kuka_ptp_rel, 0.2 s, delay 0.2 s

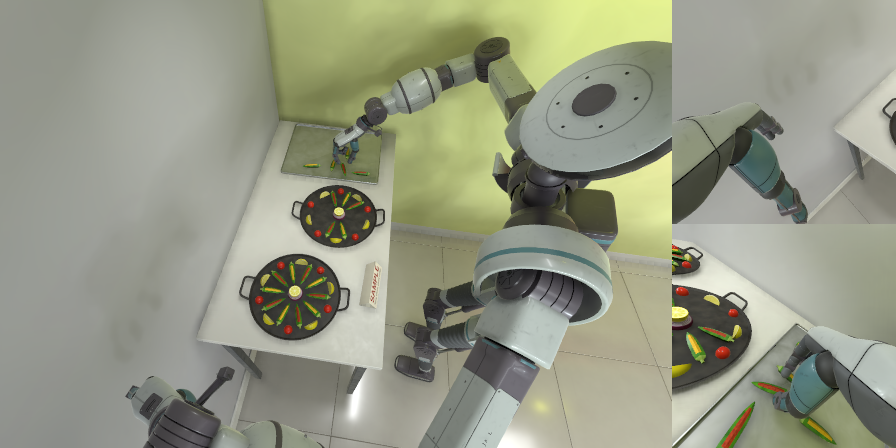R joints 112 71 -121 103 91 -26 3, 660 -378 916, -4 11 -99, 89 46 2, 15, tips 22 33 153, 23 83 154, 9 54 93. L joints 35 65 11 95 65 -84 0, 638 659 1150, 0 0 -100, -100 0 0, 119, tips 21 13 152, 30 -130 154, 6 -130 154. Torso joints 522. Base. Camera 333 611 1925, 19 -54 -82, -93 -37 3

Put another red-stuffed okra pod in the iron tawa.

R: PTP_REL {A1 -1.18, A2 -0.47, A3 0.04, A4 -0.69, A5 -0.14, A6 1.00, A7 -0.19}
R: GRIP(15.4)
L: PTP_REL {A1 0.08, A2 -0.02, A3 -0.10, A4 -0.09, A5 -0.01, A6 0.02, A7 -0.04}
